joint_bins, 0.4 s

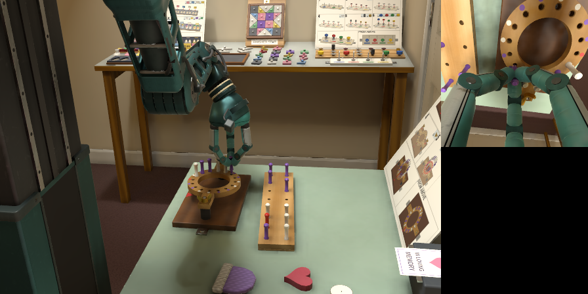R joints -92 24 70 -39 -107 -76, 131 413 96, 0 1 -100, -94 33 0, 1, tips 0 -8 152, 8 4 152, -8 5 152. Torso joints 805. Base. Camera 336 -643 595, -19 90 -40, 98 19 -5

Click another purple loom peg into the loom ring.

128 131 109 131 141 138 29 128 128 128 128 128 128 128 128 128 128 128 128 128
